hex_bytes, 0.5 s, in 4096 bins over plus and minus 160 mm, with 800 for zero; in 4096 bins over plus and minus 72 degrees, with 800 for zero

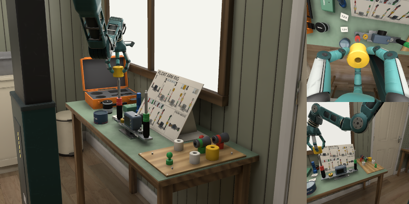R -178 347 1851, 2 100 1, 10 0 -99, 49, tips 0 -33 152, 29 17 152, -28 16 152. Base. Camera 635, 0 27 96, 100 0 0

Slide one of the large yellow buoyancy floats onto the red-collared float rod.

8027F5A49800800800C4D800800800800800800800800800800800800
